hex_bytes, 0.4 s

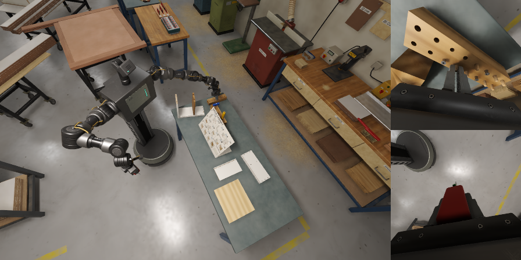R -364 1079 281, 0 100 1, 71 1 -71, 42. L 310 1514 1245, 24 94 -24, 70 0 72, 6. Base. Camera 1575, 3 88 48, 100 -4 0

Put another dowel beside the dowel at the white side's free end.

800800800800800800B4E7BC7F56E280B7DD7DFFFD800800800
